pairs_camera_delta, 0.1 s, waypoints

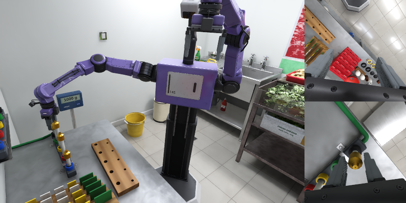R -564 137 1022, -4 90 44, -9 -45 89, 39. L 170 -161 616, -4 90 44, 96 16 -23, 94. Base. Camera 704, 4 -89 -44

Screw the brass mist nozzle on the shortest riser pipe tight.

R: position x=+0 y=+0 z=+0 rotation rx=+0.3 ry=+0.7 rz=+0.4 grip=-17 | L: position x=+0 y=+0 z=+0 | base forward=+0 left=+0 turn_left=+0.0
